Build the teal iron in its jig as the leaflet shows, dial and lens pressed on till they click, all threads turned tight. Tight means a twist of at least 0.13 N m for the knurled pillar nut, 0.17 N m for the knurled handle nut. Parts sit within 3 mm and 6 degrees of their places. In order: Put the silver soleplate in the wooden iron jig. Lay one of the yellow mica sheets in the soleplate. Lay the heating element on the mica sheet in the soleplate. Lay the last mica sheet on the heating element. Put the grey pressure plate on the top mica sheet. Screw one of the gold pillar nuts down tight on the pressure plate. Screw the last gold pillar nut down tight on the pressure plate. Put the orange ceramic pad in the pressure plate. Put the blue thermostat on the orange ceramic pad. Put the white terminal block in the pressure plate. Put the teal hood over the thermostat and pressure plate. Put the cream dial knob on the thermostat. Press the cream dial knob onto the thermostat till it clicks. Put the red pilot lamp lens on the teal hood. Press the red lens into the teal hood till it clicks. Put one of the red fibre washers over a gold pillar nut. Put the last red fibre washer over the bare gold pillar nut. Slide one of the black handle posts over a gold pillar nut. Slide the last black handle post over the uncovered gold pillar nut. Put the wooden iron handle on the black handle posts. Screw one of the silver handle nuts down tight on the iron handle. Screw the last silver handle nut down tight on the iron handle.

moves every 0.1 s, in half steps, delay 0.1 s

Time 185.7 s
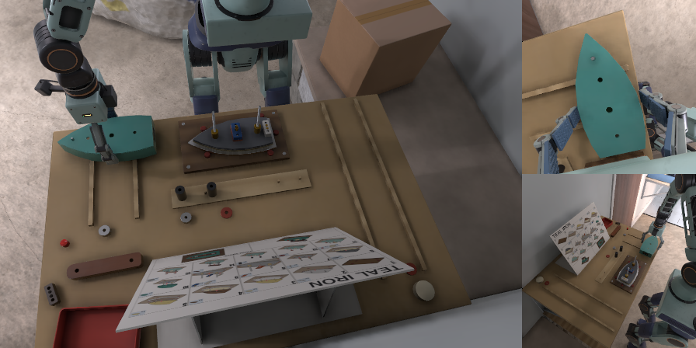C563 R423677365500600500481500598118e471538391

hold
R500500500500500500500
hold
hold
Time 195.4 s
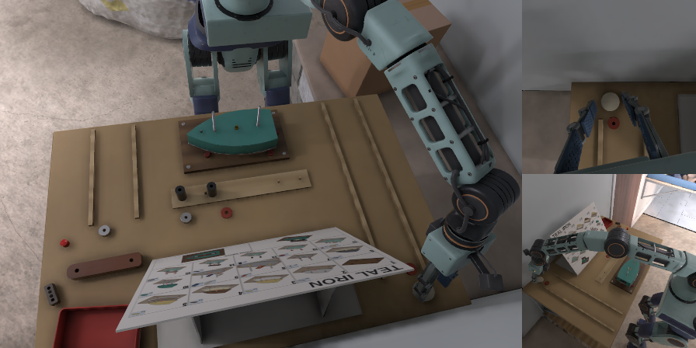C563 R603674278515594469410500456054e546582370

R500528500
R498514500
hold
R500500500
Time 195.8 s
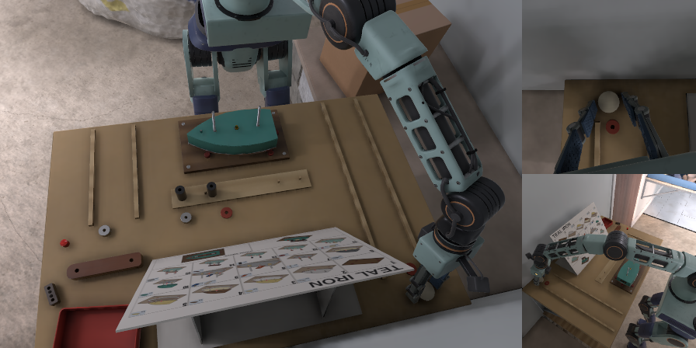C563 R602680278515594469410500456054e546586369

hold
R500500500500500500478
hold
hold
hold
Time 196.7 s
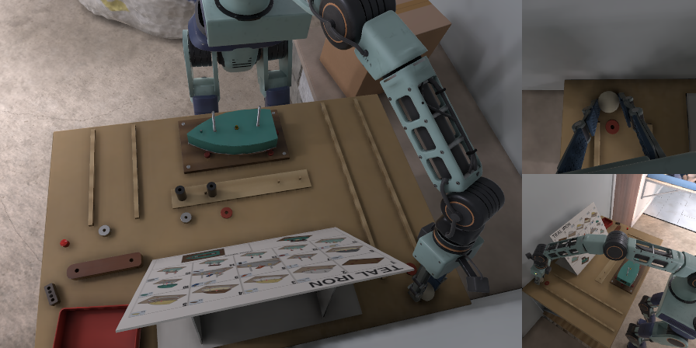C563 R602680278515594469410500456041e546586369

R498440502500502500500
R479424518504514499500
R459426539510528500500
R443436552510536500500e475402529
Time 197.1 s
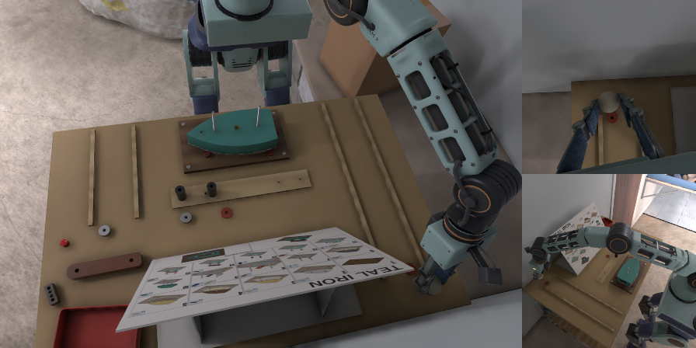C563 R599667281513594470407501463041e545576371

R435450562510536500500e473402536
R430458567510536500500
R430464567511536502500
R426470570509538502500
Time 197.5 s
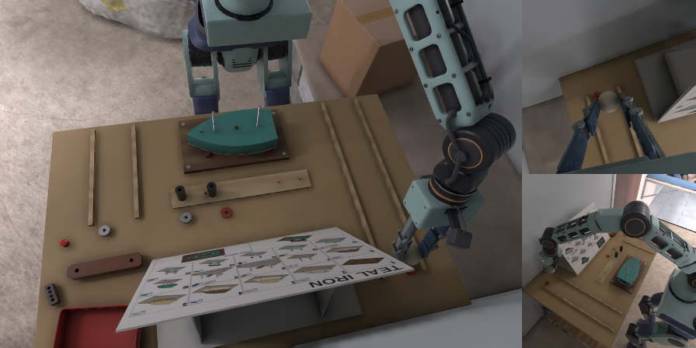C563 R585656294507596473401504490041e539554379

R425472572509538502500
R425474572509538502500
R424476570507536503500
R424480570505536503500
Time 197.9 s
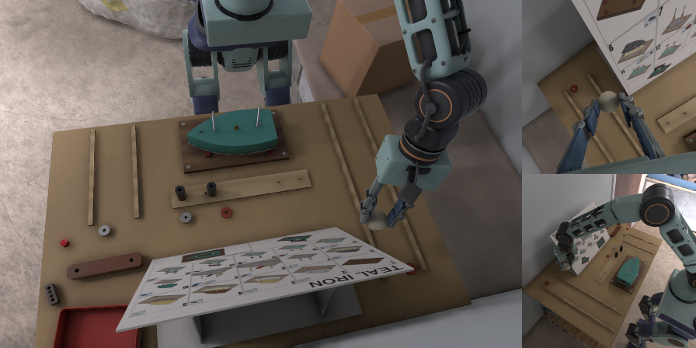C563 R568650309499597477402503518041e535538391

R424480570505538503500
R424484570505538503500
R423486573505538505500
R424488570503536505500
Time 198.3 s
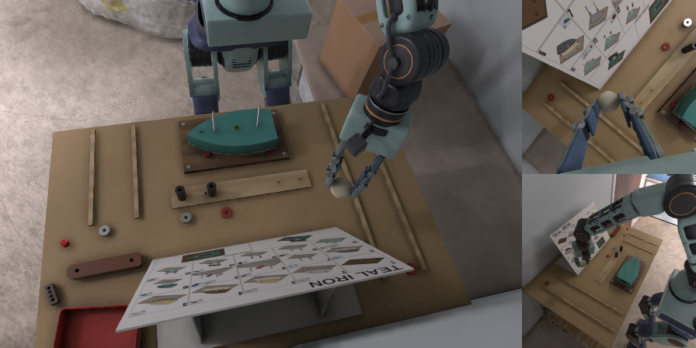C563 R551646325491598480411501545041e530527403

R424490570503536505500
R424492570501538506500
R424494570501538506500
R424496570501536506500
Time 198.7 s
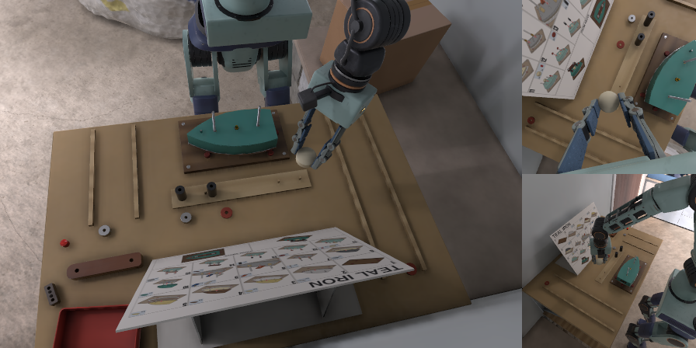C563 R534643341484597484427499569041e524520415

R423500573499536506500
R423504573497538507500
R426510570497536507500
R426520568497536507500
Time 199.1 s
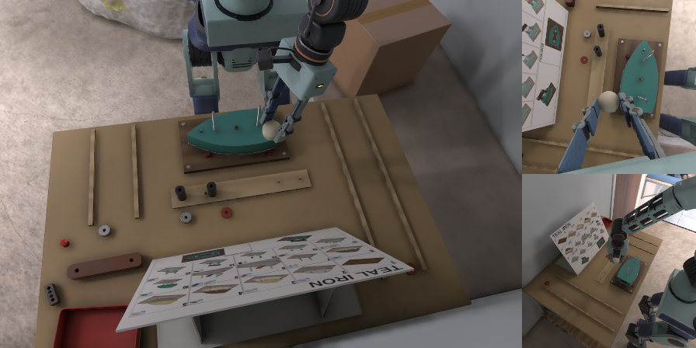C563 R517644356476596488449498586041e518516425

R428530566497536507500
R440550555496536509500
R455564542496534509500
R476554523497520505500
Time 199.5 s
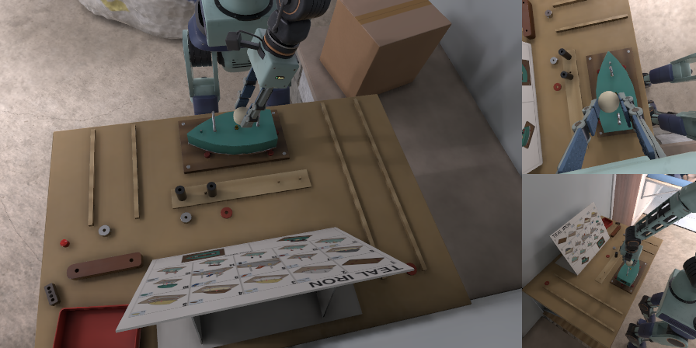C563 R503653370469595493475499597041e516515427

R493532507
R500518500
R500512500500500500500
hold
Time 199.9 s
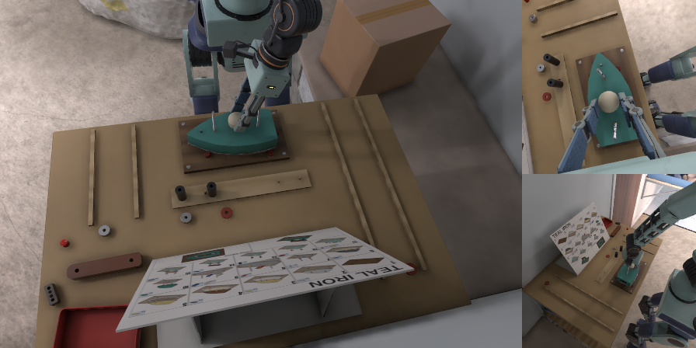C563 R501660371467594493480500598041e522518420

R500502500
hold
hold
R502504500
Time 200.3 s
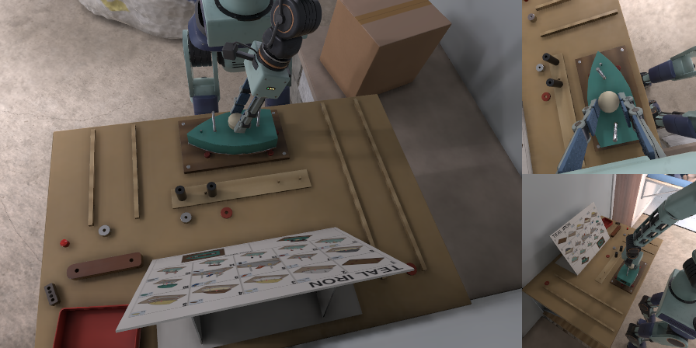C563 R501660371467594493480500598041e523518420

R502510500500500502500
R502512500
R500512500
R500512500
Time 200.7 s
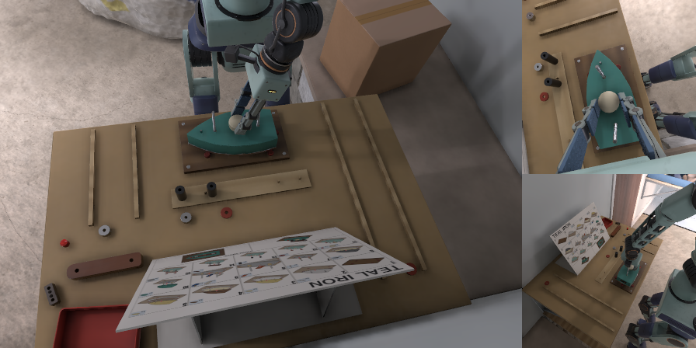C563 R501662371466594494480500598041e525519418

R500512500
hold
hold
R500500500
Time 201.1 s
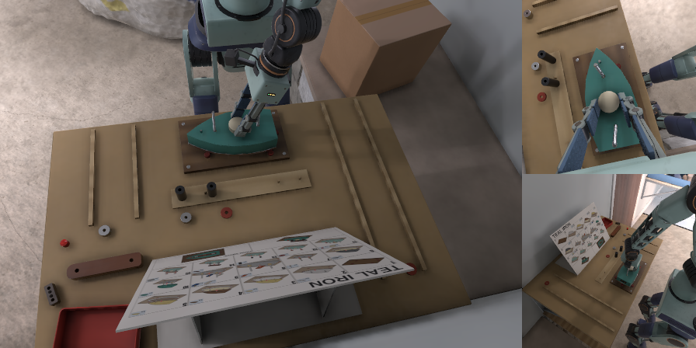C563 R501664371466594494480500598041e527521416

hold
R500500500500500500510
hold
hold
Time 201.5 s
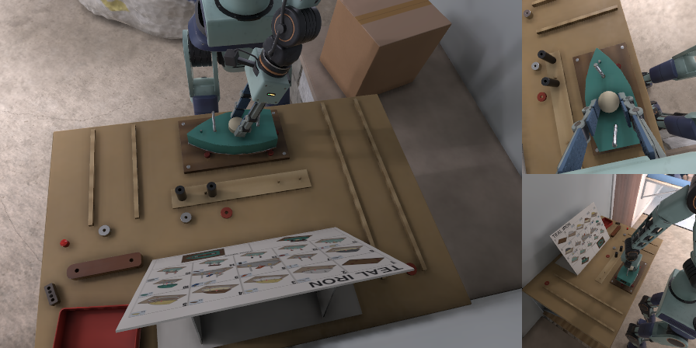C563 R501664371466594493480500598045e527521416

hold
R500500500500500498500
R498496500502500487500
R496490499505500476500
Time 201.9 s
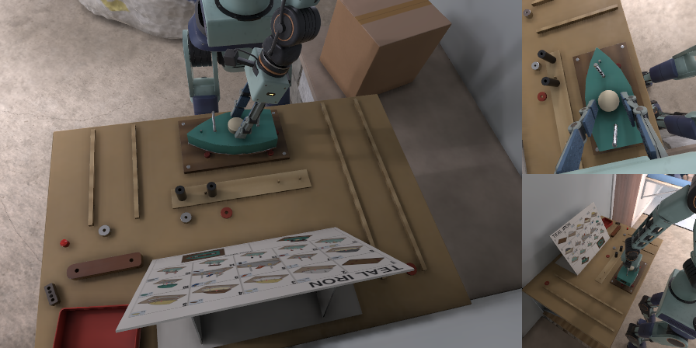C563 R501664371468594494480500598051e526520416

R492488500506502470500
R494488499506500468500
R496488499504500471500
R495488497505500473500
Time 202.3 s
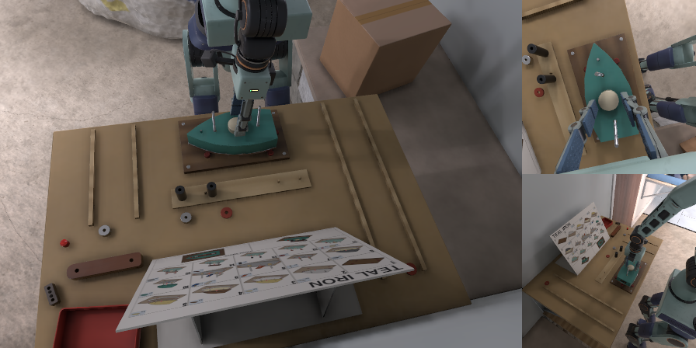C563 R500662371489599498481500598051e511517417

R497492496503500483500
hold
hold
R500500500500500500463
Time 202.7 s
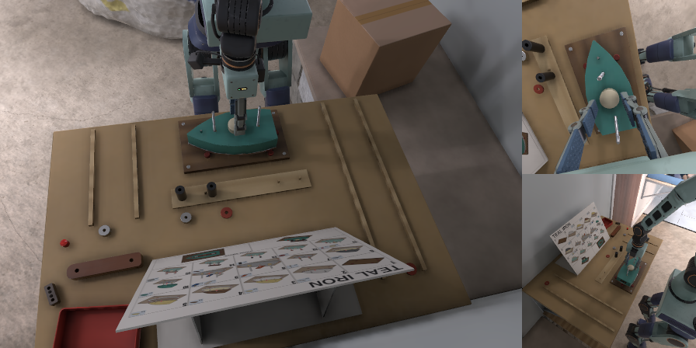C563 R499660371500600500481500598051e505516418

R498500500
hold
hold
hold
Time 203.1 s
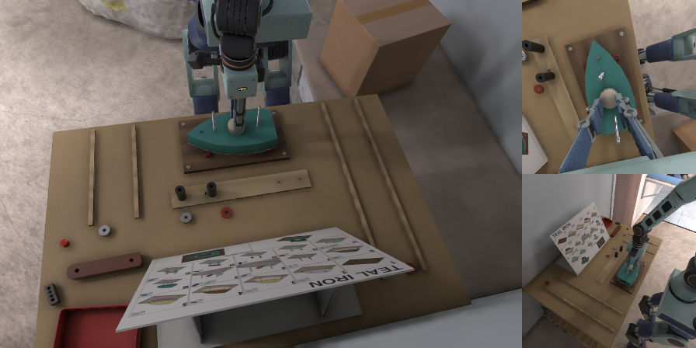C563 R499660371500600500481500598021e505516418

hold
R500502500
R500506500
R500510500
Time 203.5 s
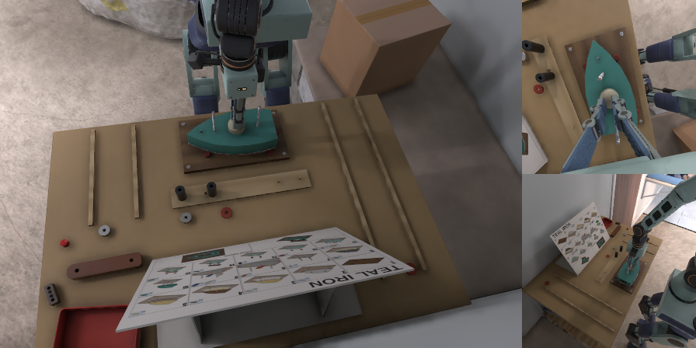C563 R499661371500600500481500598014e505516418

R500508500
hold
hold
R500506500
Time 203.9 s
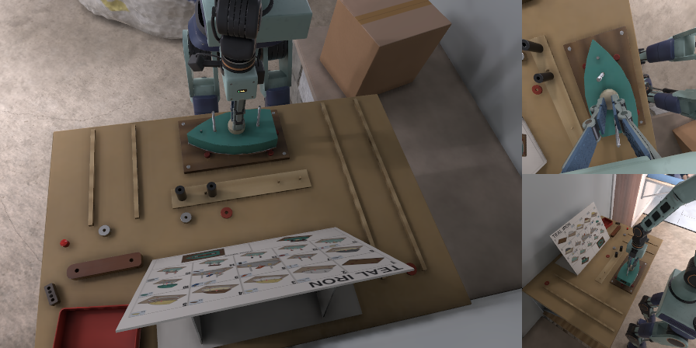C563 R499662371500600500481500598014e505517416

R500512500
R500516500
R500520500
R500526500
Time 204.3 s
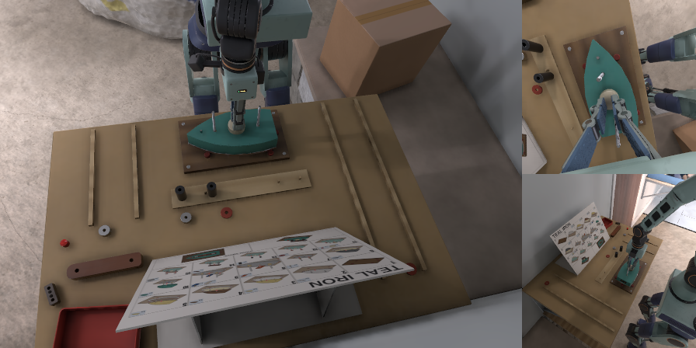C563 R499662371500600499481501598014e505517416

R500528500
R500528500
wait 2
R498502500
R500476500
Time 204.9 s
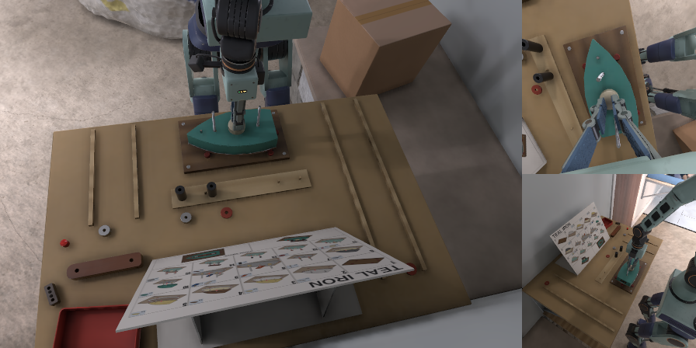C563 R499662371500600500481500598014e505517415

R500446500
R496426499
R478422484
R456428466
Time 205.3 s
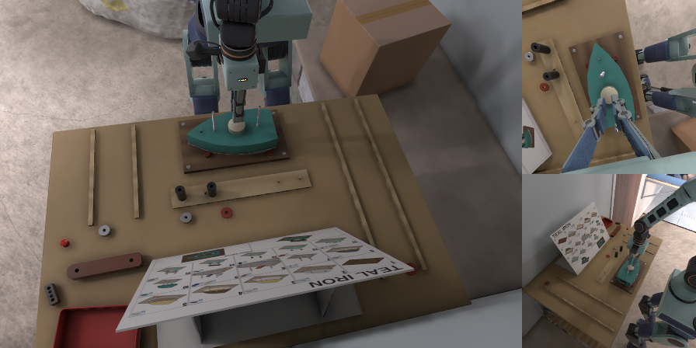C563 R499652371500600499481501598014e504514426

R435450452
R421472440
R418492437
R416500435500500500513
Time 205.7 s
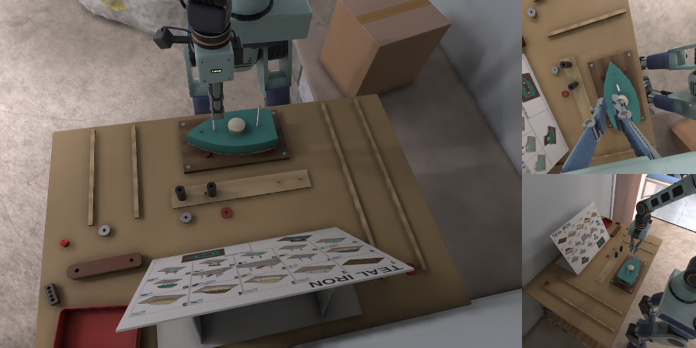C563 R486641361500600500481500598014e501514426

R414504436
R416510435
R416514437
R418516439
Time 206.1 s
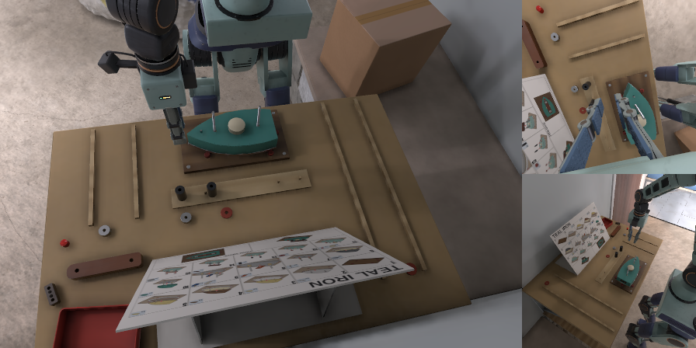C563 R467641347501600500481500598027e497519410

R416518437
R418522437
R418526437
R418528439
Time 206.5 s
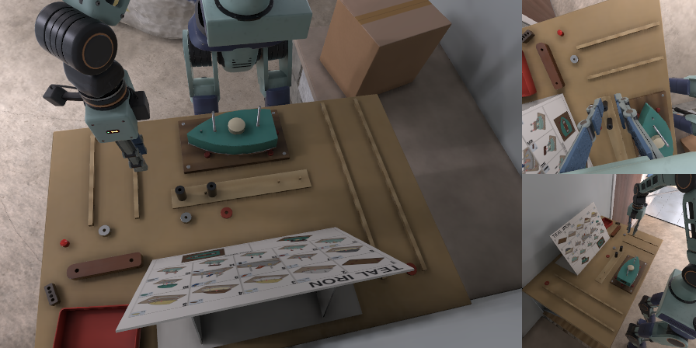C563 R449645333501600501481500598027e489529395

R420530439
R418532439
R418536439
R423538440
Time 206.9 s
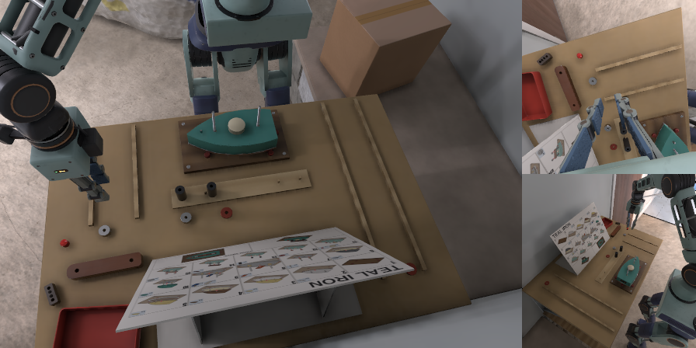C563 R431652319500600501481499598027e478543382

R425542444
R428550445
R437560451
R452564463
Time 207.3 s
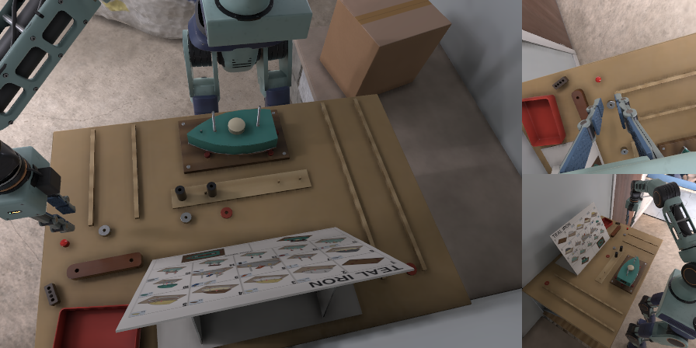C563 R415661306500600501481499598027e465565372

R473546479
R492520491
R502504498
hold
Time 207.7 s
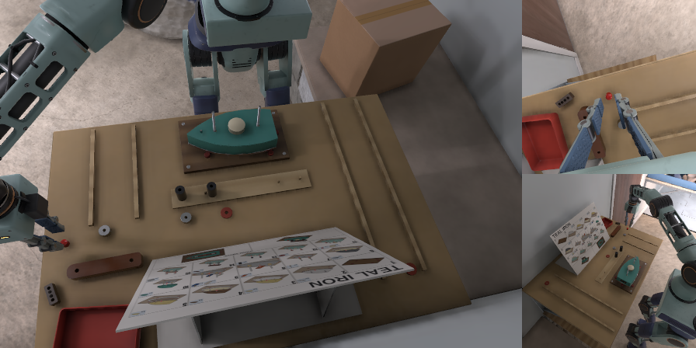C563 R408671301500600500481500598027e459581369

R500500498
hold
hold
R498524500
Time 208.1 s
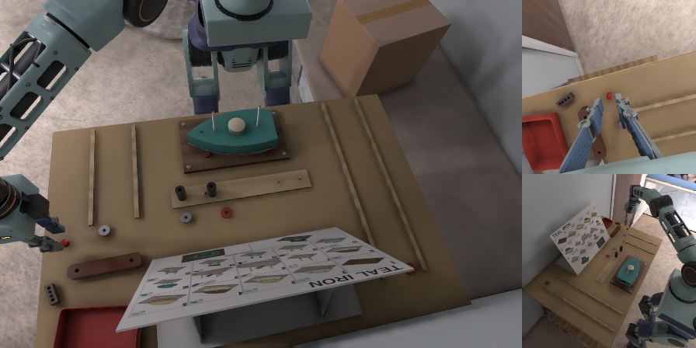C563 R408671301500600500481500598027e459580369

R498546500
R500548502
R500528500
R500512500
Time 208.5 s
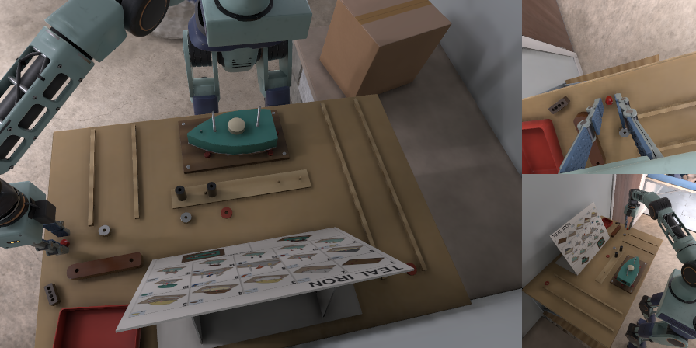C563 R408679301500600500481500598027e459584369

hold
R500500500
hold
R500500500500500500481
hold
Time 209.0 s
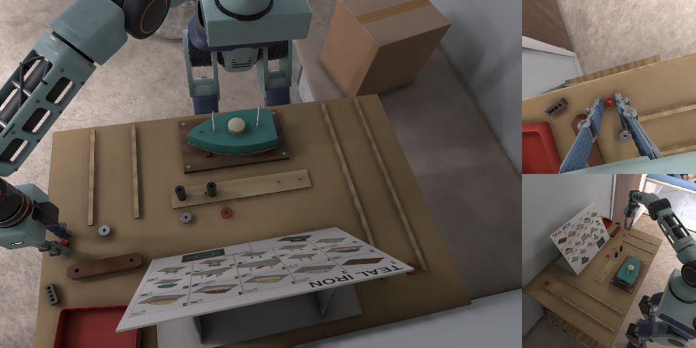C563 R408680301500600500481500598027e459585369

hold
hold
hold
hold
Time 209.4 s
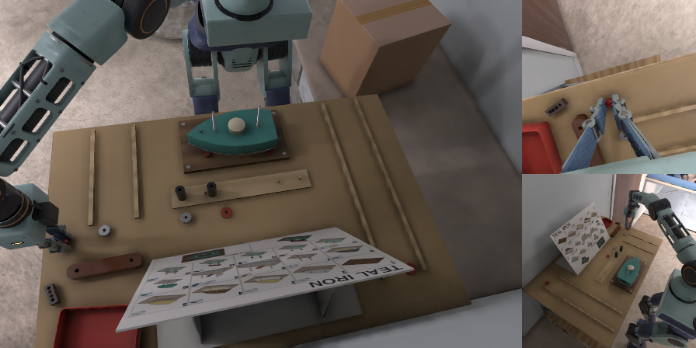C563 R408680301500600500481500598014e459585369

R500496500
R500470500
R503440504
R522426520
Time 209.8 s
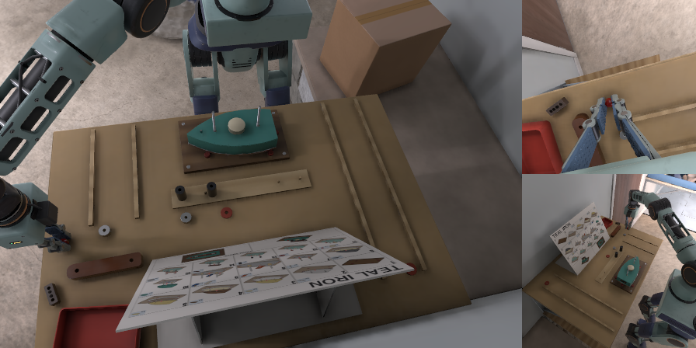C563 R408678301500600500481500598013e459584369

R547434542
R564446556
R570458565
R573470569
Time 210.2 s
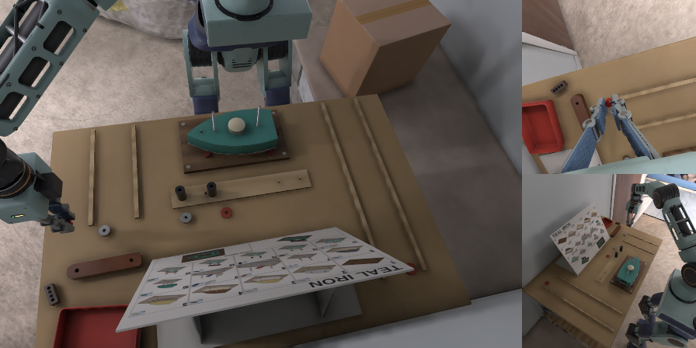C563 R416663309499600499481501598013e467560374

R573474571
R576478572
R578480572
R575484571
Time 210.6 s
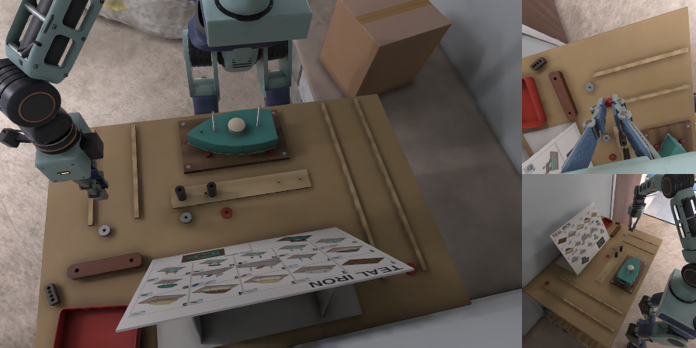C563 R433657325499600499481501598013e479541384

R575488571e537448554
R575490571e533452554
R577492570
R577494570
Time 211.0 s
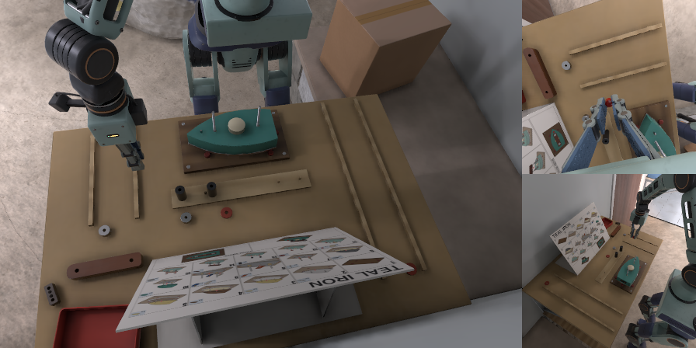C563 R449654340500600499481501598013e488528396

R576498572
R575504571
R575512569
R565526560
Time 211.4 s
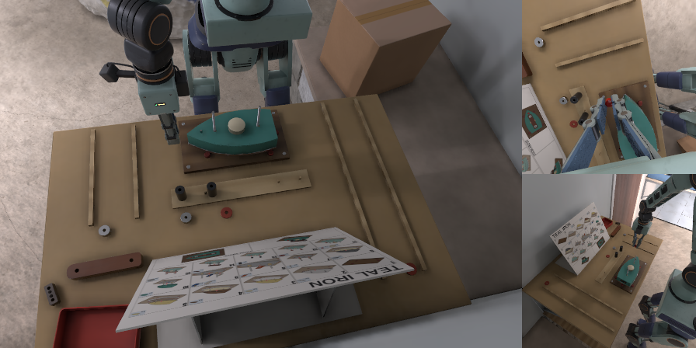C563 R466654356500600499481501598013e496520409

R553538549
R530532527
R510516508502500500500
R500506502
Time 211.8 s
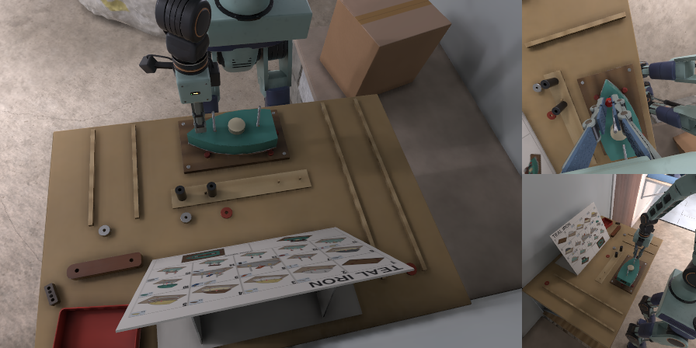C563 R478660367500600499481501598013e499518413

hold
hold
R498506500
R498512500
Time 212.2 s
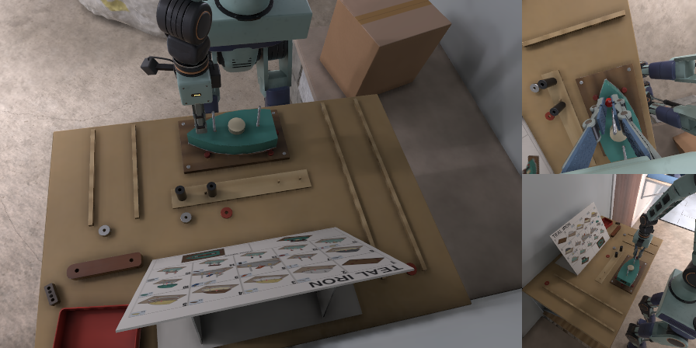C563 R478661367500600500481500598013e499519412

R500512500
R500510500
R500512500
R500512500
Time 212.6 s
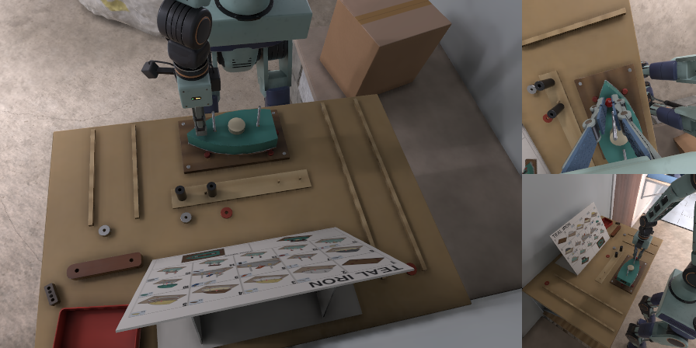C563 R478664367500600500481500598013e498519409

hold
R500502500
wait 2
R500500500500500500510
hold
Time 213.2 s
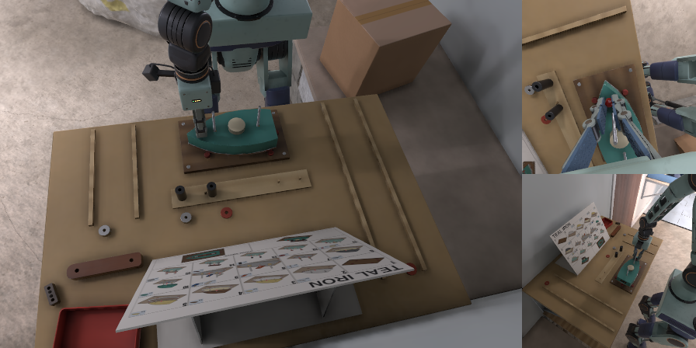C563 R478665367500600500481500598013e498520408

hold
hold
hold
hold
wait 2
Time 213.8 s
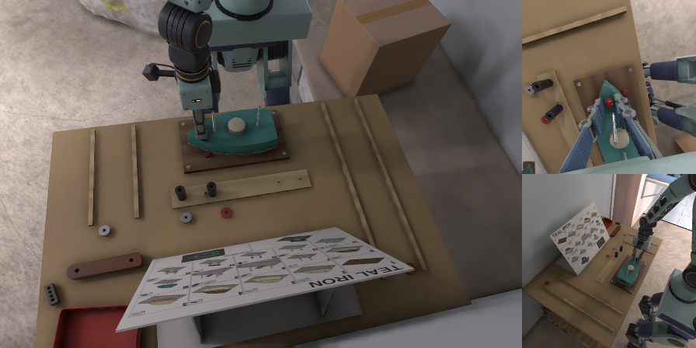C563 R478665367500600500481500598024e498520408

R500496500
R500482500
R500470500
R500478500
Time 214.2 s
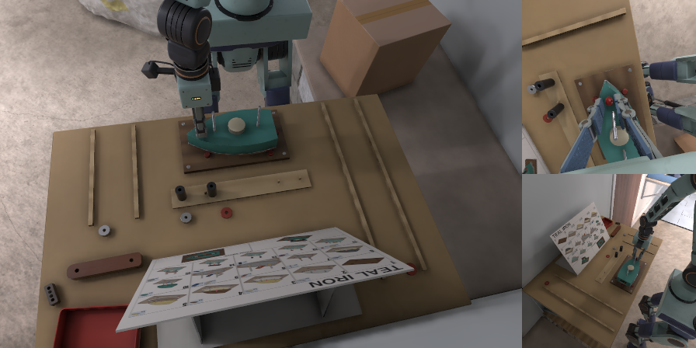C563 R478663367500600500481500598024e498519409

hold
hold
R500502502500500500476
hold
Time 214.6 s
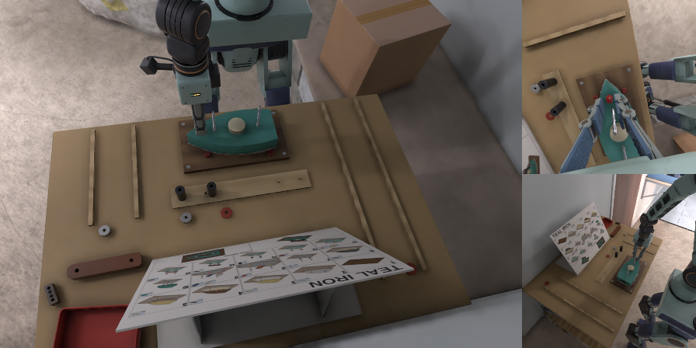C563 R478661367500600500481500598023e499518412

R500500500
hold
hold
R500504500
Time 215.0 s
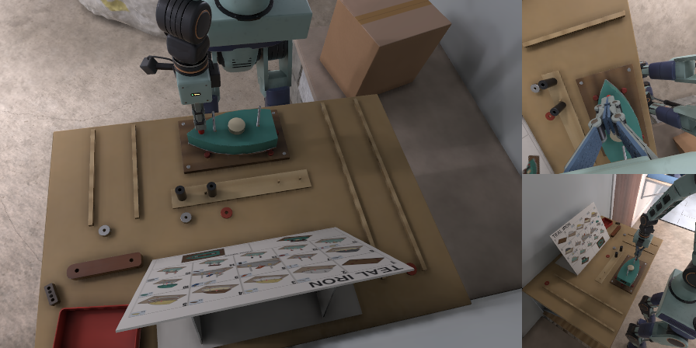C563 R478661367500600500481500598000e499518412

R500508500
R500510500
R500508500
hold
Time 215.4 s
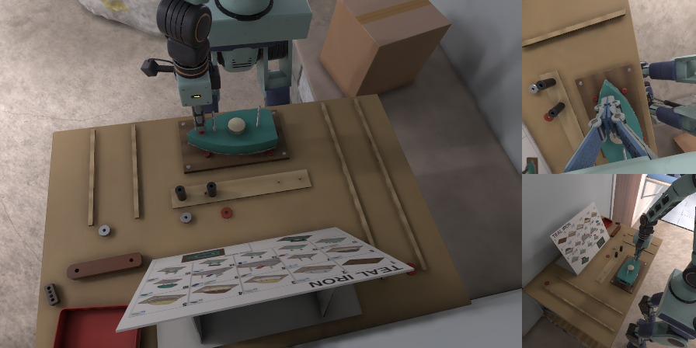C563 R478663367500600500481500598000e498519411

R500502500
hold
hold
R500508500
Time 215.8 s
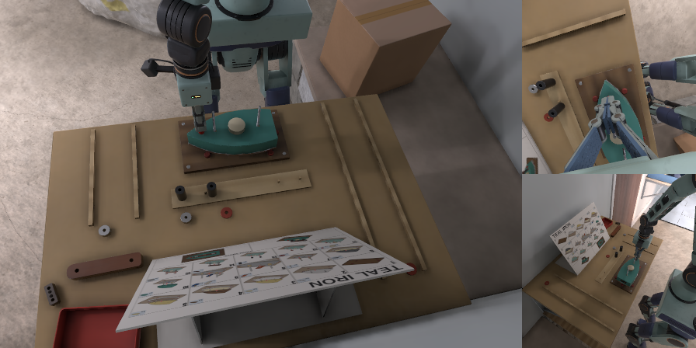C563 R478663367500600500481500598000e498519410

R500512500
R500516500
R500522500
R500526502
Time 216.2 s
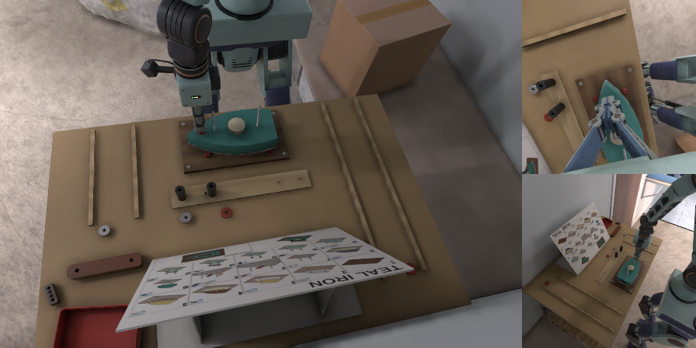C563 R477663367500600500481500598000e498519410

R500528502
R500530502
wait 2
R500504500
R500476500
